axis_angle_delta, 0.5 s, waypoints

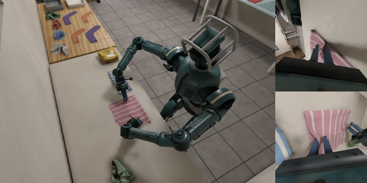R 433 -220 889, 1 65 -76, -17 75 64, 16. L 430 6 889, -62 -40 -68, 74 0 -67, 16. Base. Camera 693 488 1879, -29 -57 -77, -90 44 1

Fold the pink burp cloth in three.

right position: 0.4 -2.2 2.6; rotation: -0.57 -0.50 0.65 1.6
left position: 2.7 1.7 2.0; rotation: 0.54 -0.81 0.22 2.3
